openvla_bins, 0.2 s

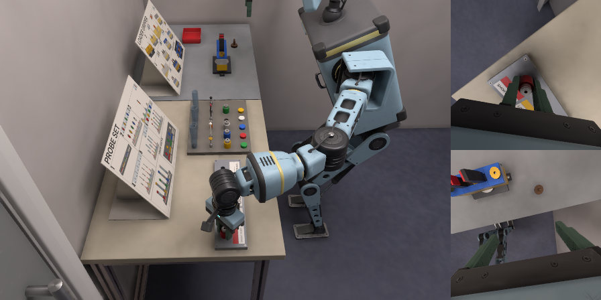R 109 -675 1696, 0 71 71, -2 -71 71, 110. L -2 243 1056, 0 72 70, -69 -51 52, 26. Base. Camera 935, 0 -71 -70

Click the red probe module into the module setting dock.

128 128 128 128 128 128 255 128 128 128 128 128 128 94 128 128 128
